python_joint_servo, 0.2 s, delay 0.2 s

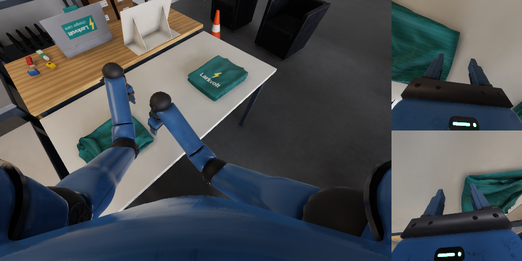R joints -43 30 91 6 -106 -10, 476 180 110, 11 24 -96, -82 57 5, 60. L joints 13 34 85 -8 -114 -141, 612 364 114, 6 14 -99, 82 -57 -3, 60. Torso joints 627. Base. Head 0 60. Camera 97 1 736, 50 0 -87, 0 -100 0
right.servo_j([-0.744, 0.521, 1.588, 0.108, -1.855, -0.175])
right.gripper.move(0.060)
left.servo_j([0.220, 0.602, 1.476, -0.139, -1.983, -2.465])
left.gripper.move(0.060)
torso.move(0.627)
base.move(0.000, 0.000, 0.000)
head.move(0.002, 1.046)

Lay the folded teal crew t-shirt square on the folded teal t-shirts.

right.servo_j([-0.791, 0.602, 1.414, 0.150, -1.783, 0.014])
left.servo_j([0.241, 0.683, 1.287, -0.192, -1.938, -2.628])
